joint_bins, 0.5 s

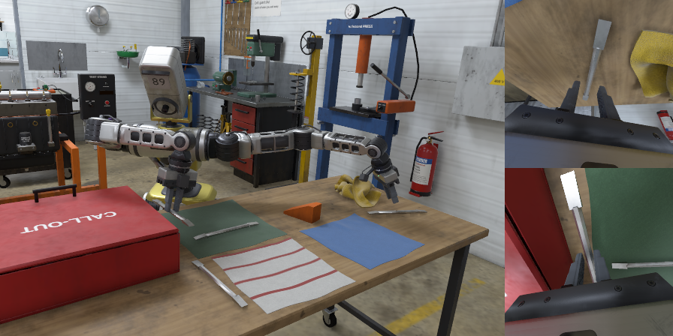R joints 107 -11 -93 73 -81 96 -141, 401 113 87, 14 -13 -98, -69 69 -19, 19. L joints 73 113 -76 55 76 -76 49, 69 844 66, -13 42 -90, -97 -25 2, 33. Torso joints 252. Base. Camera 1539 465 573, -95 -9 -28, -11 99 5

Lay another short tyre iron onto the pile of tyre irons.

128 128 128 128 128 128 128 0 140 111 95 90 141 153 120 77 128 128 128 128
